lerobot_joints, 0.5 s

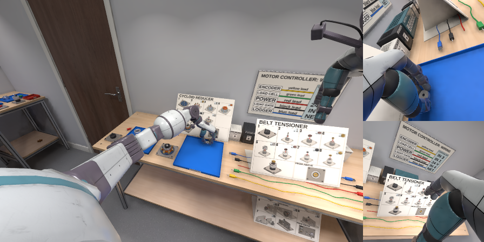R joints 99 22 -50 106 51 -115 60, 694 0 482, 0 0 -100, 100 0 0, 119, tips 21 -13 152, 30 130 154, 6 130 155. L joints 64 42 -35 61 81 -65 -49, 843 425 29, 2 -2 -100, -69 72 -3, 17, tips 21 -38 153, 34 -73 155, 9 -76 154. Torso joints 518. Camera 155 59 664, 64 56 -53, 66 -75 0
{"right_j1.pos": 98.6, "right_j2.pos": 21.5, "right_j3.pos": -49.6, "right_j4.pos": 106.0, "right_j5.pos": 50.9, "right_j6.pos": -115.2, "right_j7.pos": 59.9, "right_grip.pos": 100, "right_thumb_x.pos": 21.3, "right_thumb_y.pos": -13.5, "right_thumb_z.pos": 151.9, "right_index_x.pos": 30.0, "right_index_y.pos": 129.6, "right_index_z.pos": 153.6, "right_middle_x.pos": 5.7, "right_middle_y.pos": 130.3, "right_middle_z.pos": 154.5, "left_j1.pos": 64.2, "left_j2.pos": 42.3, "left_j3.pos": -34.9, "left_j4.pos": 61.0, "left_j5.pos": 81.0, "left_j6.pos": -65.3, "left_j7.pos": -49.1, "left_grip.pos": 14, "left_thumb_x.pos": 20.8, "left_thumb_y.pos": -37.5, "left_thumb_z.pos": 153.3, "left_index_x.pos": 34.5, "left_index_y.pos": -73.2, "left_index_z.pos": 155.1, "left_middle_x.pos": 9.1, "left_middle_y.pos": -76.3, "left_middle_z.pos": 154.1, "t1.pos": 518.2}

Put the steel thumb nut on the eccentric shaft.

{"right_j1.pos": 98.6, "right_j2.pos": 21.5, "right_j3.pos": -49.6, "right_j4.pos": 106.0, "right_j5.pos": 50.9, "right_j6.pos": -115.2, "right_j7.pos": 59.9, "right_grip.pos": 100, "right_thumb_x.pos": 21.3, "right_thumb_y.pos": -13.4, "right_thumb_z.pos": 152.0, "right_index_x.pos": 30.0, "right_index_y.pos": 129.5, "right_index_z.pos": 153.6, "right_middle_x.pos": 5.7, "right_middle_y.pos": 130.2, "right_middle_z.pos": 154.5, "left_j1.pos": 59.7, "left_j2.pos": 49.7, "left_j3.pos": -33.9, "left_j4.pos": 77.6, "left_j5.pos": 68.1, "left_j6.pos": -60.2, "left_j7.pos": -15.4, "left_grip.pos": 2, "left_thumb_x.pos": 22.1, "left_thumb_y.pos": -48.0, "left_thumb_z.pos": 150.6, "left_index_x.pos": 33.1, "left_index_y.pos": -67.4, "left_index_z.pos": 153.3, "left_middle_x.pos": 9.0, "left_middle_y.pos": -72.5, "left_middle_z.pos": 152.5, "t1.pos": 518.4}
